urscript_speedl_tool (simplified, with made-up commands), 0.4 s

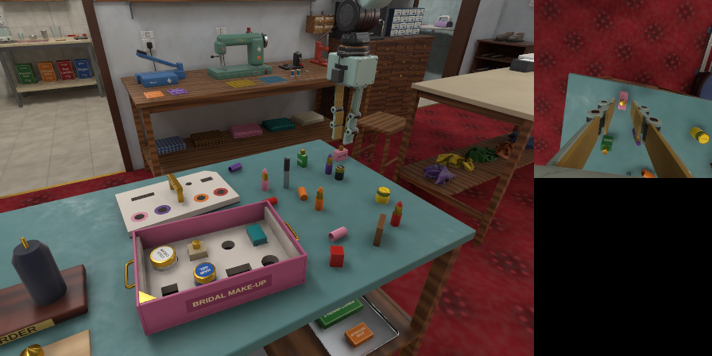R 243 387 943, 0 100 -1, 52 -1 -85, 38. Camera 478, 0 50 86, 100 0 0

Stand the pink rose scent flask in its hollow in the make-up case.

speedl(in_tool([0.002, -0.002, 0.009, 0.00, 0.00, -0.01]), a=5)
rq_move(201)
